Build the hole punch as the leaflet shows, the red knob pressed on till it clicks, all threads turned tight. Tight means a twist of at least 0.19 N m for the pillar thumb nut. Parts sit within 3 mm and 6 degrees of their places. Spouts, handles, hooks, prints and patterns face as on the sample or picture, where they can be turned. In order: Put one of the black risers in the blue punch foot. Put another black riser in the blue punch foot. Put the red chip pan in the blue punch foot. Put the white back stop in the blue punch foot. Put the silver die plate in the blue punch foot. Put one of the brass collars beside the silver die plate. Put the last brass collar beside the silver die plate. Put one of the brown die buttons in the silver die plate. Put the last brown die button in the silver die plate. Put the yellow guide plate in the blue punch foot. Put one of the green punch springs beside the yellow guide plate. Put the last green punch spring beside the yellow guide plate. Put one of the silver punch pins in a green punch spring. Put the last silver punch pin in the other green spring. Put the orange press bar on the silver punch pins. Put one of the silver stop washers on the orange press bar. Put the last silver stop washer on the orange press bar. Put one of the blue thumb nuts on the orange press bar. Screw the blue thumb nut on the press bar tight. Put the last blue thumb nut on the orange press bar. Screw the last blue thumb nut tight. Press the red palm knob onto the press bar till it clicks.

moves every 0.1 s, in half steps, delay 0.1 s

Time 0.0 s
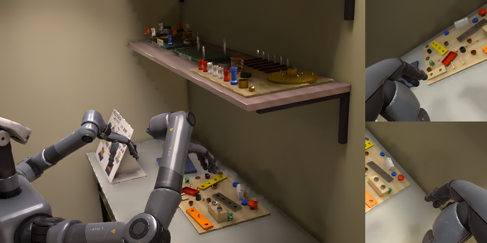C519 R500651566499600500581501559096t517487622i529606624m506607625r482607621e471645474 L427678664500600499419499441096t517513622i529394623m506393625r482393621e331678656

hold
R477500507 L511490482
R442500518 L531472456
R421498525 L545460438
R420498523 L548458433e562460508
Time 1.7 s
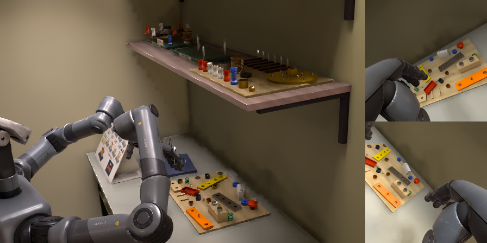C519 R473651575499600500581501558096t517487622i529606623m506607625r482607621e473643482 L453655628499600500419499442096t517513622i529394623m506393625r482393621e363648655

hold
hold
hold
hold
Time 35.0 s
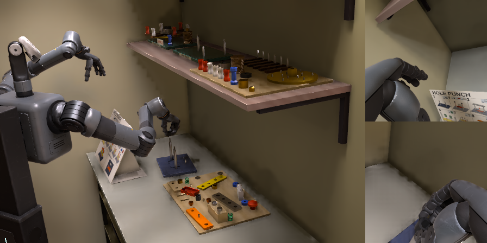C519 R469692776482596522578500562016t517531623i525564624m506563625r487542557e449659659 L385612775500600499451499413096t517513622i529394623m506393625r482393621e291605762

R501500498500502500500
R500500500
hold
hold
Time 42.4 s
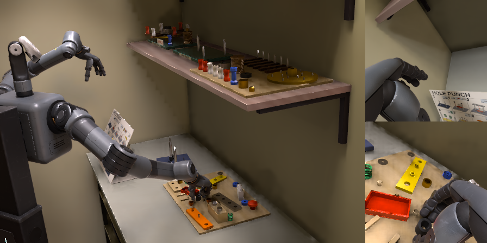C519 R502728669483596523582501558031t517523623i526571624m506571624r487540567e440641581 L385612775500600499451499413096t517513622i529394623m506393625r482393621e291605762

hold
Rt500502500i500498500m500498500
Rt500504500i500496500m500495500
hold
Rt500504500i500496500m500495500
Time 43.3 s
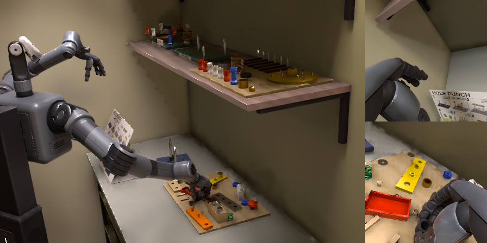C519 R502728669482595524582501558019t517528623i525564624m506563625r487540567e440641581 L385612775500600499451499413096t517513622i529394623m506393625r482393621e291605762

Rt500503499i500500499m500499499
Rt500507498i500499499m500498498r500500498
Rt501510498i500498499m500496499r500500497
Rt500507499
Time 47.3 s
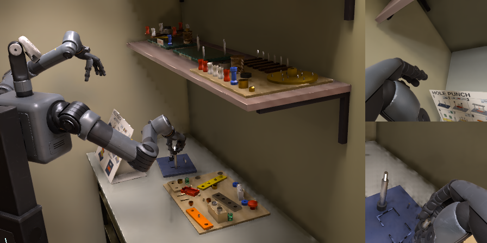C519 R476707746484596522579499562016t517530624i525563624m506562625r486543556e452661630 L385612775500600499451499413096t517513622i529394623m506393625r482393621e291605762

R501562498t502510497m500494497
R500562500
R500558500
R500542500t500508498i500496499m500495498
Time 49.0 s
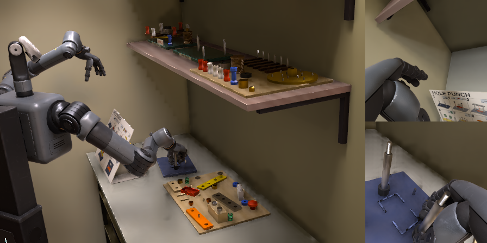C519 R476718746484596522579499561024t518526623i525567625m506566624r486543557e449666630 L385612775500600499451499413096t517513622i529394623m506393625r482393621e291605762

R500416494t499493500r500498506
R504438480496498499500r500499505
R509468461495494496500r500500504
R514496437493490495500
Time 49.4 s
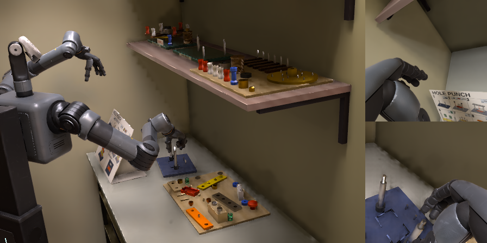C519 R477702745484596522579499562045t517516623i526578625m506578624r487540563e454659627 L385612775500600499451499413096t517513622i529394623m506393625r482393621e291605762

R520516418491490494500
R523526406490488492500
R522528401490486492500e498452419
R523530399490486492500e497442421
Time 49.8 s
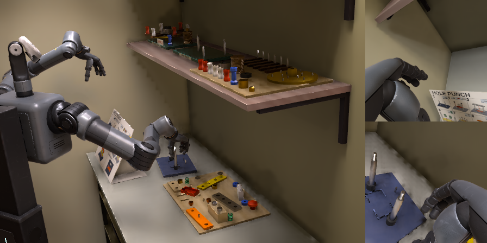C519 R481703726488598514573499568047t517515623i526578625m506579624r487540566e455652613 L385612775500600499451499413096t517513622i529394623m506393625r482393621e291605762

R523530399490488492500
R521532399488488491500
R522536401490488492500
R520542413492488493500
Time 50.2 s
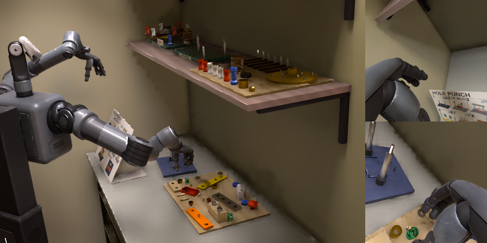C519 R487710703494600506566499575047t517515623i526578625m506579624r487540566e453640596 L385612775500600499451499413096t517513622i529394623m506393625r482393621e291605762

R515544429491492494500
R511540457495496496500
R506532481
R500518494498500499500
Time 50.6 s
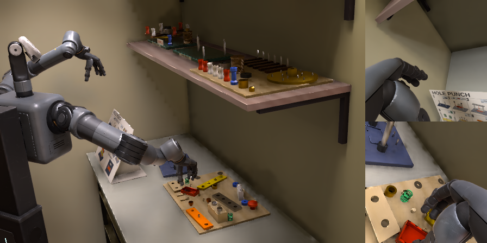C519 R490719688498600501561500579047t517515623i526578625m506579624r487540566e449636589 L385612775500600499451499413096t517513622i529394623m506393625r482393621e291605762

hold
hold
Re505494504
R499500502e517470511
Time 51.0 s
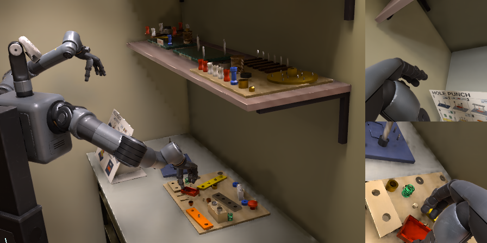C519 R490721687499600501561500579047t517515623i526578625m506579624r487540566e449637589 L385612775500600499451499413096t517513622i529394623m506393625r482393621e291605762

Re529444520
Re529440524
Re526446527
Re520452525
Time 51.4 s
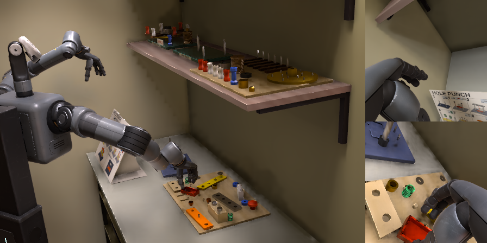C519 R490722687499600500562501579047t517515623i526578625m506579624r487540566e454628593 L385612775500600499451499413096t517513622i529394623m506393625r482393621e291605762

R500498500e517456526
Re516462524
R500500500e512472524
Re510474519
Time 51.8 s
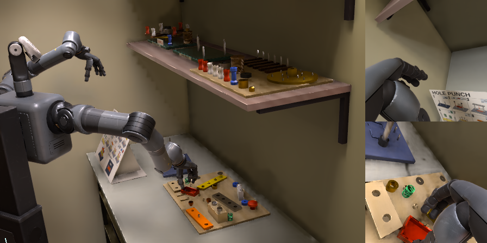C519 R490722687499600500562501579047t517515623i526578625m506579624r487540566e458619599 L385612775500600499451499413096t517513622i529394623m506393625r482393621e291605762

Re509478521
Re508478518
Re506482513
Re506484517
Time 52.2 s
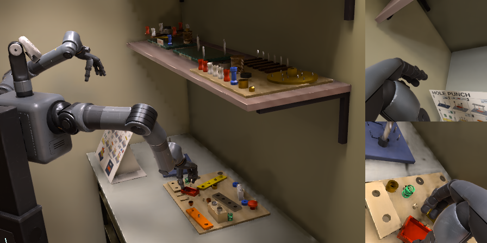C519 R490722687499600500562501579047t517515623i526578625m506579624r487540566e460613603 L385612775500600499451499413096t517513622i529394623m506393625r482393621e291605762

Re506484517
Re505486515
Re504488512
Re504488512
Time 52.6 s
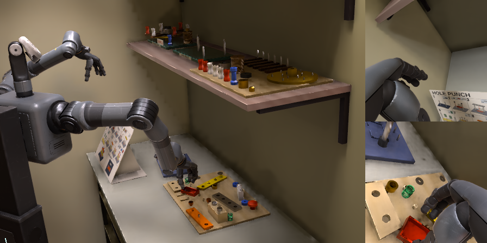C519 R491721687499600500562501579047t517515623i526578625m506579624r487540566e461610606 L385612775500600499451499413096t517513622i529394623m506393625r482393621e292605762

Re504488512
R500500500502500501500e504488512
Re504488517
hold
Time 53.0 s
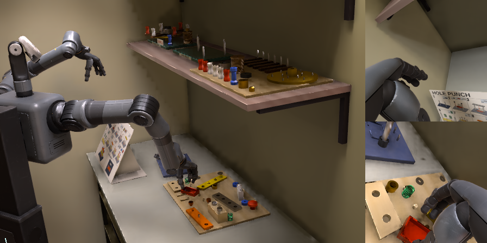C519 R490721687499600501562500579047t517515623i526578625m506579624r487540566e462608609 L385612775500600499451499413096t517513622i529394623m506393625r482393621e291605762

Re503492514
hold
R500498500
hold
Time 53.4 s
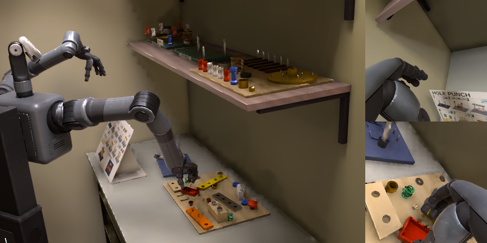C519 R491721688499600501561500579047t517515623i526578625m506579624r487540566e462605612 L385612775500600499451499413096t517513622i529394623m506393625r482393621e292605762

hold
R498508499
R498516499497498501500
R498522499
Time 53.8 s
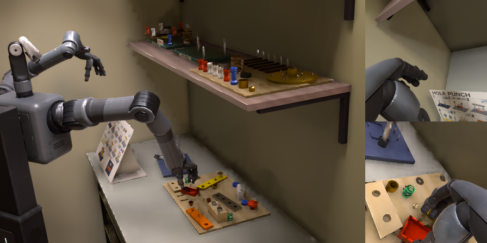C519 R490722687499600501561500579047t517515623i526578625m506579624r487540566e462606612 L385612775500600499451499413096t517513622i529394623m506393625r482393621e292605762

R499526502
R499522502
R500516500
hold
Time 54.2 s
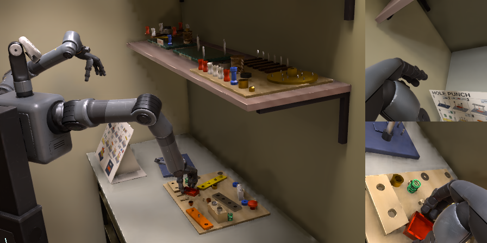C519 R490727687498600500561502579047t517515623i526578625m506579624r487540566e464609614 L385612775500600499451499413096t517513622i529394623m506393625r482393621e292605762

hold
hold
hold
Rt500505500i500495500m500495500
hold
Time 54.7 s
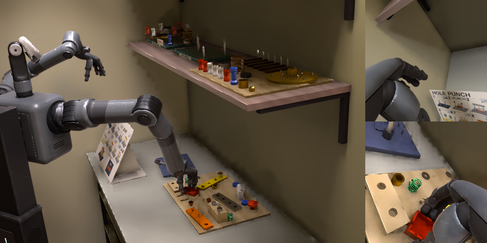C519 R490728687498600500561502579046t517515623i526578625m506579624r487540566e464610614 L385612775500600499451499413096t517513622i529394623m506393625r482393621e292605762

Ri500495500m500495500
Rt500505500i500499500m500500501
Ri500501500m500501500
Rt500505500i500501500
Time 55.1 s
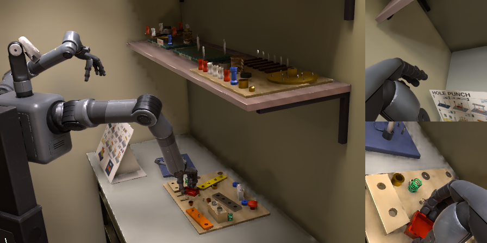C519 R490728687498600500561502579040t517518624i526575625m506575625r487540566e464610614 L385612775500600499451499413096t517513622i529394623m506393625r482393621e292605762

Rt500505500
Rt500505500
Rt500506500
hold
Rt500506500
Rt500503499i500498500m500499500
Rt501507498i500496499m500497499r500500499
Rt501511498i500494499m500495499r500500497
R502498501t501512498m500495499
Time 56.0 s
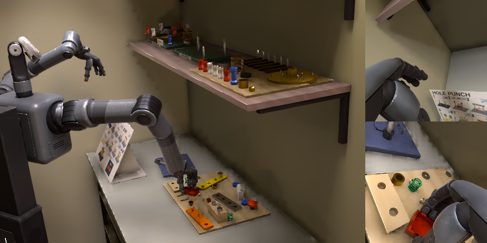C519 R490728687498600499561502579038t516521624i526575625m506576625r487540566e464610614 L385612775500600499451499413096t517513622i529394623m506393625r482393621e292605762

R500486500r500500497
R499466508r500500497
R498448521501504498500m500495499r500500497
R497440540501510498500r500500497
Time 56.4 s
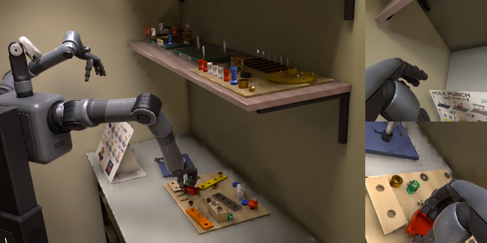C519 R490724688498600500561502579036t517522624i526575624m506575625r487540563e463607613 L385612775500600499451499413096t517513622i529394623m506393625r482393621e292605762

R495438562500516500500
R494442579500520500500r500501497e507490526
R490448589498522499500e512500541
R486454589498522499500
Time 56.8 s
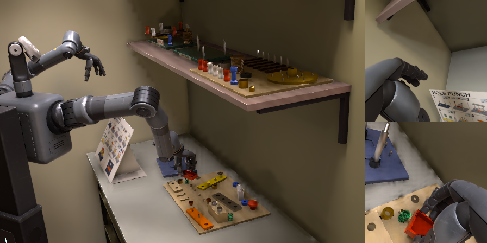C519 R489711701498600501569501572036t516522624i526575624m506575625r487540559e463602616 L385612775500600500451499413096t517513622i529394623m506393625r482393621e292605762

R484452595500524500500r500501499
R482454594500524500500
R480454593500524500500
R477456594500524500500r500501499
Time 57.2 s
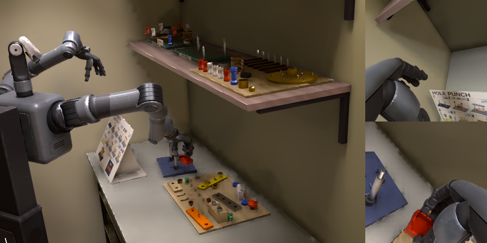C519 R486701721498600500581502559036t516522624i526575624m506575625r487542557e466602630 L385612775500600500451499413096t517513622i529394623m506393625r482393621e291605762

R475464595499524497500e495494593
R472474597499526497500
R469482600501526498500
R466494596500526500500
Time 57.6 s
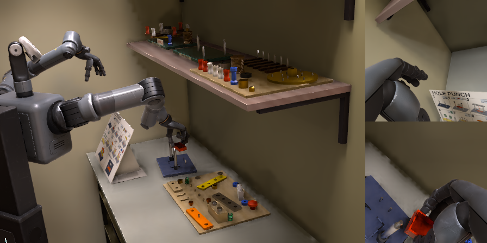C519 R481693742499600499591501542036t516522624i526575624m506575625r486543556e465602650 L385612775500600500451499413096t517513622i529394623m506393625r482393621e292605762

R466506592500524500500
R471522572501518498500e465530587
R481540546501512498500e470532564
R491562522501508498500e477536542
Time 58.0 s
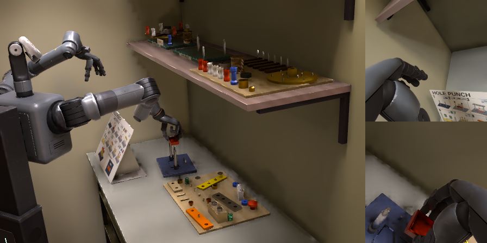C519 R474695761499600499597501526036t516522624i526575624m506575625r486543556e458607672 L385612775500600499451499413096t517513622i529394623m506393625r482393621e291605762

R498584506
R502588501
R501586498
R498568499
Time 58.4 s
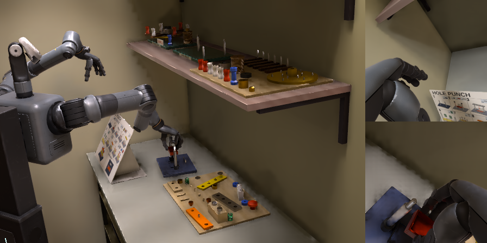C519 R473711764499600499598501522036t516522624i526575624m506575625r486543556e454618679 L385612775500600499451499413096t517513622i529394623m506393625r482393621e292605762

R498544499
R498524499
R500510500
hold
